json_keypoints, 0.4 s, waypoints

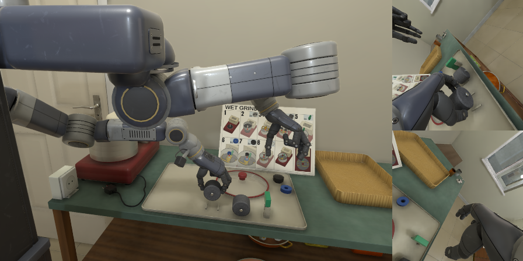R 373 -533 229, -21 0 -98, 0 -100 0, 77, tips 15 1 124, 24 92 126, 7 93 125, -10 41 66, -21 39 59. L 380 -319 81, 21 1 -98, -4 100 0, 50, tips 15 -15 125, 24 -80 125, 6 -80 125, -10 -40 62, -21 -39 56. Base. Camera -369 -390 542, 93 16 -32, 17 -98 1
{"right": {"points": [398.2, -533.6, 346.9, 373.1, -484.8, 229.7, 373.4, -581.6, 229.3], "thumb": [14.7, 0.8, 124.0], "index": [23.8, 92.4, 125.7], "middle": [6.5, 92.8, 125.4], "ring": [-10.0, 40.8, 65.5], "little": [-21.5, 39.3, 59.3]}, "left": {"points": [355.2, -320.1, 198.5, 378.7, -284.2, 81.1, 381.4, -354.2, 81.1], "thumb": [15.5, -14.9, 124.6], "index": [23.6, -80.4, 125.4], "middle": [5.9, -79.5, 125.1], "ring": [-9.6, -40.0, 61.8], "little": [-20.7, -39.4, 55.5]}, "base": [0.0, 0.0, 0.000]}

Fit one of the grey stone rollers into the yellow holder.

{"right": {"points": [398.8, -486.5, 291.6, 374.2, -437.5, 174.4, 373.7, -534.4, 174.1], "thumb": [14.8, 0.9, 124.1], "index": [23.7, 92.6, 125.7], "middle": [6.8, 92.4, 125.3], "ring": [-10.0, 40.8, 64.9], "little": [-21.2, 39.4, 59.3]}, "left": {"points": [372.1, -283.3, 285.1, 388.6, -250.3, 167.6, 404.1, -303.6, 168.0], "thumb": [19.3, -60.9, 107.3], "index": [21.6, -54.7, 119.5], "middle": [5.0, -54.9, 117.1], "ring": [-9.5, -40.9, 57.2], "little": [-21.0, -40.3, 52.4]}}
